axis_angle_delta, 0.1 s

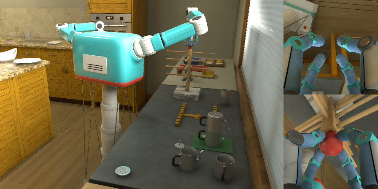R 462 -363 381, 0 0 -100, -86 -51 0, 28, tips 0 -20 122, 21 0 123, 0 21 122, -20 0 123. L 347 361 271, 1 0 -100, 41 91 0, 29, tips 0 21 123, 21 0 123, 0 -21 123, -21 0 124. Base. Camera -1293 -1088 664, 79 51 -33, 54 -84 0

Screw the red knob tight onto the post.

right position: 0.0 -0.1 0.0; rotation: 0.00 0.12 -0.99 0.5; gripper: 3.1; thumb: 0.0 -0.2 0.0; index: 0.2 0.0 0.0; middle: 0.0 0.2 0.0; ring: -0.2 0.0 0.0
left position: 0.0 0.0 0.0; gripper: 2.9; thumb: 0.0 0.0 0.0; index: 0.0 0.0 0.0; middle: 0.0 0.0 0.0; ring: 0.0 0.0 0.0
base: 0.0 0.0 0.0
